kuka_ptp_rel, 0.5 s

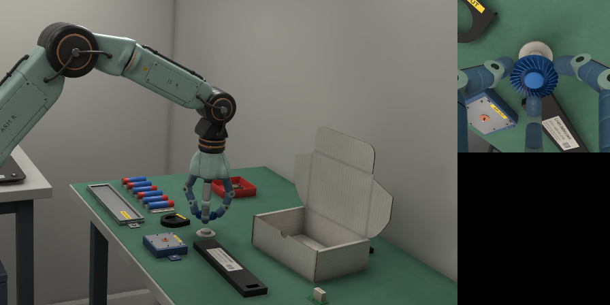R joints 20 24 82 5 64 58, 500 -181 55, -1 1 -100, 18 -98 -1, 44, tips 0 -30 146, 27 15 146, -25 15 147. Torso joints 152. Base. Camera -679 -1294 683, 71 64 -29, 68 -73 7

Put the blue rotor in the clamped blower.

PTP_REL {A1 2.91, A2 -8.58, A3 14.27, A4 0.85, A5 -5.41, A6 -3.73}
GRIP(29.2)
